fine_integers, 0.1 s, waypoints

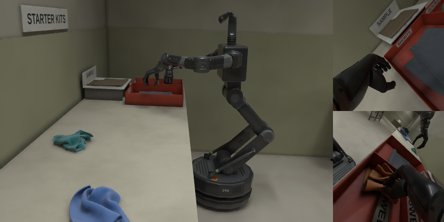R 439 -282 56, 0 17 -99, 1 99 17, 0, tips 14 36 124, 23 50 126, 8 52 127, -13 48 122, -28 49 109. L 576 171 161, 8 -3 -100, -94 32 -8, 40, tips 15 -19 124, 21 -74 125, 4 -74 125, -13 -75 122, -27 -77 109. Base. Camera 454 2243 602, 0 -96 -29, -100 -1 4
43909,-28217,5575,164,31298,2712,0,1420,3640,12370,2308,5005,12563,837,5188,12679,-1271,4763,12197,-2795,4897,10935,57617,17068,16133,-18033,25110,-1073,4002,1514,-1922,12440,2087,-7401,12533,396,-7448,12533,-1264,-7464,12187,-2726,-7704,10934,0,0,0

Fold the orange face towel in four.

43906,-28619,4752,160,31304,2686,0,1884,6866,10803,1884,3019,11627,460,3992,11977,-1265,4818,12185,-2785,4922,10933,57631,17165,16108,-18127,25172,-951,4013,1502,-1926,12437,2093,-7485,12537,417,-7541,12571,-1255,-7437,12113,-2774,-7736,10887,-7,-28,1
